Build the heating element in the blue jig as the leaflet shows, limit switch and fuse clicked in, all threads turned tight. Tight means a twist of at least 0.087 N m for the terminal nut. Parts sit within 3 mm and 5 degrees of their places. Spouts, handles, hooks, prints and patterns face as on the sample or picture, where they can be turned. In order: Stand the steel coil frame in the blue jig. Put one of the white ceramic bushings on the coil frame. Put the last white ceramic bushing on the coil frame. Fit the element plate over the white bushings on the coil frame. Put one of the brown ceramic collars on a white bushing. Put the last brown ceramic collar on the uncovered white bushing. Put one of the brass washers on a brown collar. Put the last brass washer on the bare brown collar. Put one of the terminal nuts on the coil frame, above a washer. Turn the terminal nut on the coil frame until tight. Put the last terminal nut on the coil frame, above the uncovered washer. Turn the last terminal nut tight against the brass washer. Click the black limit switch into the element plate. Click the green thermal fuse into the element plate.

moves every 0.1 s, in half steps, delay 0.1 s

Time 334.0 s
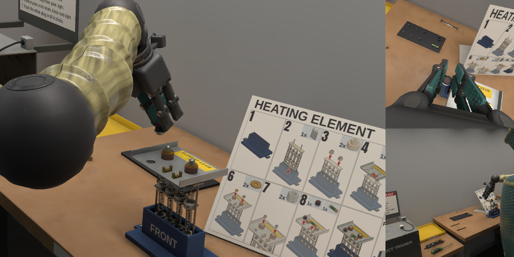C520 R496597543540583540571500429020e462558402

R506472414e455508425
R506494445e469508451
R502514478e488510481
R501516498
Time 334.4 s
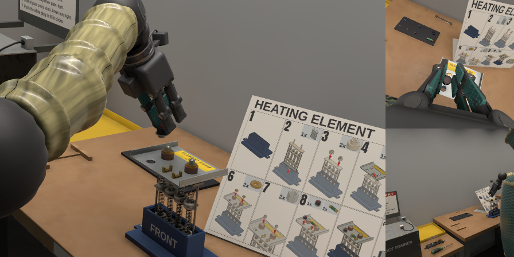C520 R497594531539583540571500429020e456560391

hold
R498500499
hold
R498500499
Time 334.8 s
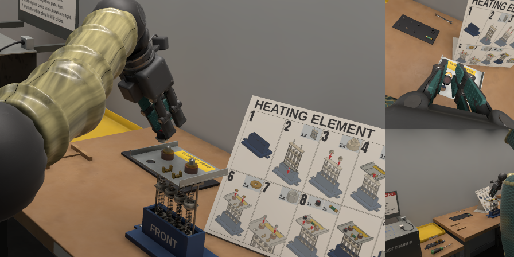C520 R497596530540583539571500429020e456561390

R491504492
R482510484500502500500
R479516480
R482520484
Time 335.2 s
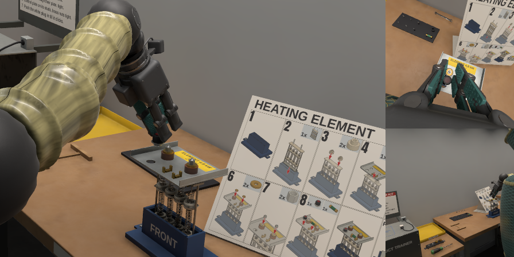C520 R494598527540583539570500429020e454562387

R489524491
R495524497
R498520499
R500514500
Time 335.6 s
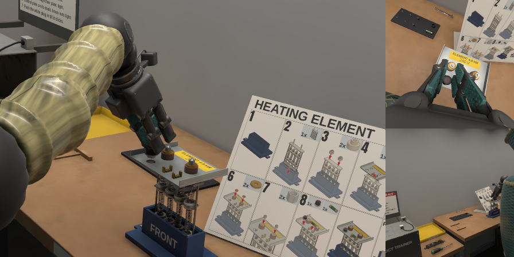C520 R493603526540583539570500429020e452563385

R499510502
R499510502
R499508502
R500508500
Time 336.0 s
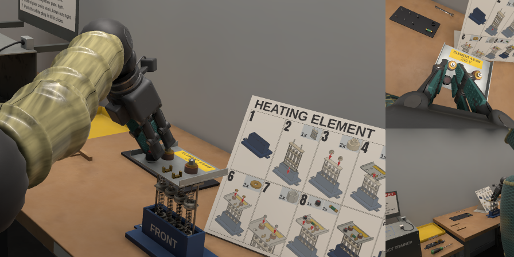C520 R493605526540583539570500429020e453564385

hold
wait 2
R501506503
R501510503
R502516504
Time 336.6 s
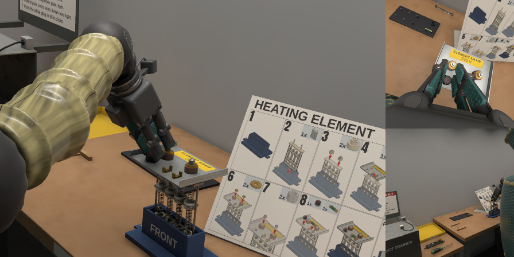C520 R493606526540583539570500429020e453564385

R504520505
R504524505500500500500
R504526505
R506528506
